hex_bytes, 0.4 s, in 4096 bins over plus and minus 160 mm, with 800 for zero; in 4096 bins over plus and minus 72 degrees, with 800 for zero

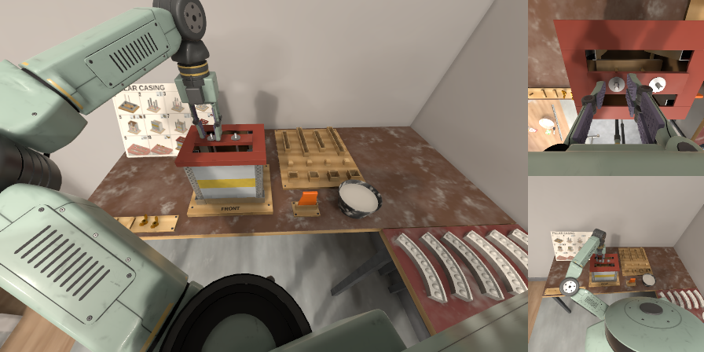R -155 286 443, 0 100 0, 100 0 4, 34. Base. Head -17 47. Camera 529, 0 73 68, 100 0 0

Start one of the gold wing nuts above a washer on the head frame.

72D710670800800800B6C800800800800800
